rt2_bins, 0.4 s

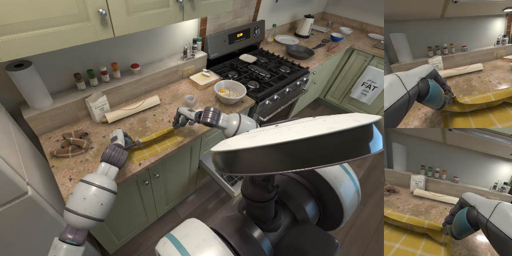R 712 -187 1005, 32 34 -88, 95 -15 29, 0, tips 19 49 154, 30 62 155, 6 62 155. L 744 80 1006, 27 -44 -85, -96 -4 -29, 0, tips 23 -55 153, 32 -68 156, 6 -58 154. Base. Camera 34 264 1796, 54 -45 -71, -61 -79 4

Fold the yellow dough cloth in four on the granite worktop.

0 113 129 113 128 120 124 254 128 128 128 128 128 128 128 128 128 114 129 114 131 118 133 255 128 128 128 128 128 128 128 128 128 128 128 128
